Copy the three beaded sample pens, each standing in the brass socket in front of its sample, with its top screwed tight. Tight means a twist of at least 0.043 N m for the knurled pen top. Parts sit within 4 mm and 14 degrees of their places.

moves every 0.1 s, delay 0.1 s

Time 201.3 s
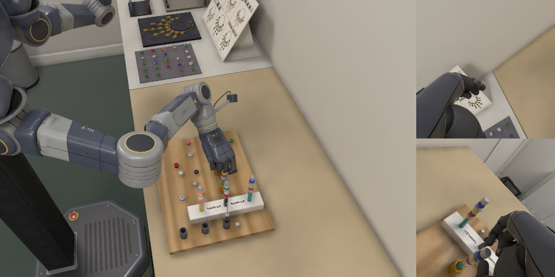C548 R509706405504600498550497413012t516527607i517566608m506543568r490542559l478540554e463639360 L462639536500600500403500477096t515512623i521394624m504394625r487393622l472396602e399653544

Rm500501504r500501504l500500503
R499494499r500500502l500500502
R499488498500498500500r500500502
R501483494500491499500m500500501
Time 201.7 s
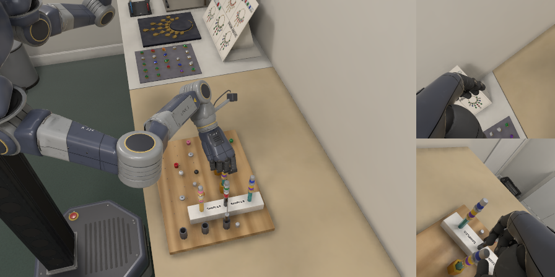C548 R509703405504600499551497414012t517528607i517566608m506544573r490541564l478540558e463637359 L462639536500600500403500477096t515512623i521394624m504394625r487393622l472396602e399653544

R503481488501482499500r500500501l501500501
R505484480502470499500r500499501e484482457
R506489473502460498500e472483442
R507494470503454498500r500499501l500499501e462488439
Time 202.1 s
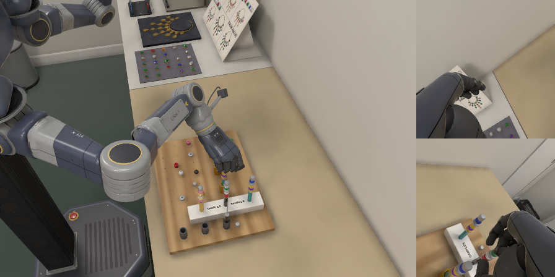C548 R512697398506600502583496444012t517528607i517566608m506544574r490540566l479540559e455630341 L462639536500600500403500477096t515512623i521394624m504394625r487393622l472396602e399653544

R507498471504453499500e455493442
R506499475503460500500e462496459
R505498481503468500500e472490474
R505498484503472500500e479490483
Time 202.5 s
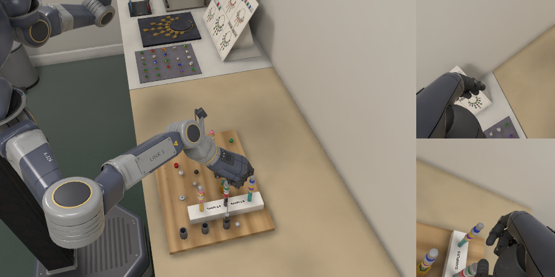C548 R515696388502600509600498496012t517528607i517566608m506544574r490540566l478539560e442628324 L461639535500600500403500477096t515512623i521394624m504394625r487393622l472396602e399653544

R505499484502474500500e484500487
R504501484502476500500e488513490
R504502484502476500500e492525493
R504503485502476500500
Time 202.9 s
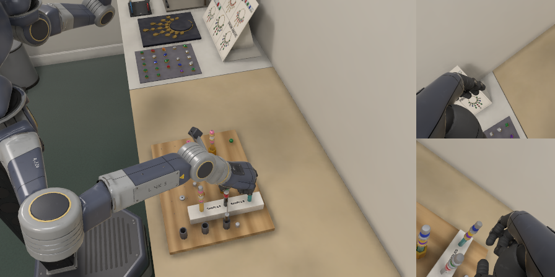C548 R517697380497599512592498539012t517528607i517566608m506544574r490540566l478539560e434631317 L462639536500600500403500477096t515512623i521394624m504394625r487393622l472396602e399653544

R504509486502476500500
R503519487502476501500
R502533491501482501500
R500547496500491500500
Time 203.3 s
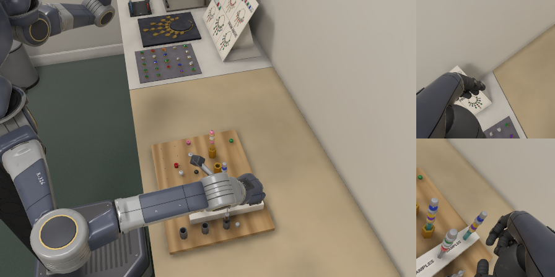C548 R519703375492599514576497565012t517528607i517566608m506544574r490540566l478539560e434643318 L462639536500600500403500477096t515512623i521394624m504394625r487393622l472396602e399653544

R499553499e503532513
R499551499e502527513
R499540499e502522512
R498526500e502514508
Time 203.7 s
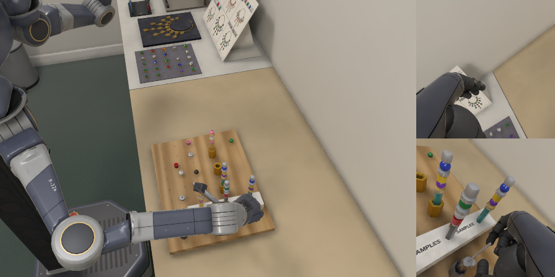C548 R519726374491599513573497568012t517528607i517566608m506544574r490540566l478539560e435657324 L462639536500600500403500477096t515512623i521394624m504394625r487393622l472396602e399653544

R499513500e502506505
R499504500
hold
hold
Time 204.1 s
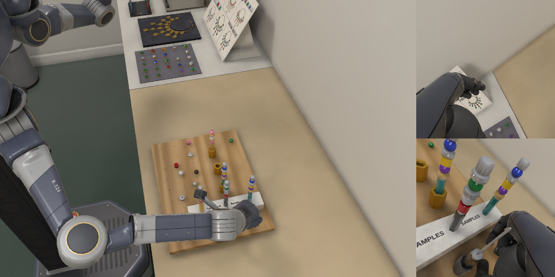C548 R519731375491599513573497568012t517528607i517566608m506544574r490540566l478539560e435661326 L462639536500600500403500477096t515512623i521394624m504394625r487393622l472396602e399653544

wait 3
R500498500
hold
hold
R499500500
R499504500
